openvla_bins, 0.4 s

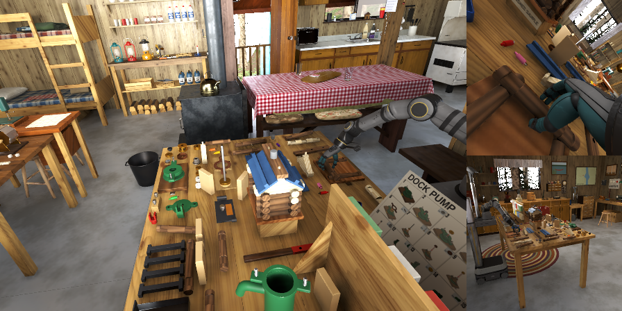R 473 58 1286, 7 87 48, -99 12 -8, 41, tips 12 12 104, 18 66 106, 3 66 105. Base. Camera 1545, -6 -87 -49

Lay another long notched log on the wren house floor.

118 108 101 128 128 128 131 128 128 128 128 128 128 128 128 128 128 128 128
